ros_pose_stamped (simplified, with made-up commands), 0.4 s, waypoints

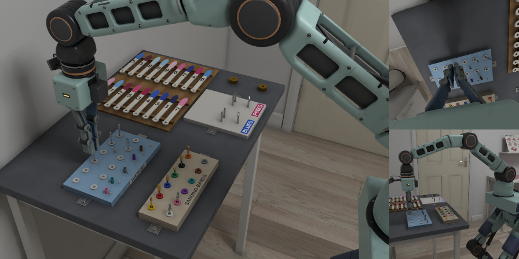R 670 -57 66, 0 0 -100, -16 -99 0, 3. Base. Camera 272 603 686, 19 -77 -61, -96 -26 2
pose: {position: {x: 0.6696, y: -0.0575, z: 0.0662}, orientation: {x: -0.997, y: 0.083, z: -0.001, w: 0.000}}
gripper: {position: 0.0033}
base: {forward: 0.0000, left: 0.0000, turn_left: 0.000}

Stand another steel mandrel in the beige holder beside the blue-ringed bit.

pose: {position: {x: 0.6303, y: -0.0509, z: 0.1164}, orientation: {x: -0.997, y: 0.083, z: -0.001, w: 0.000}}
gripper: {position: 0.0000}
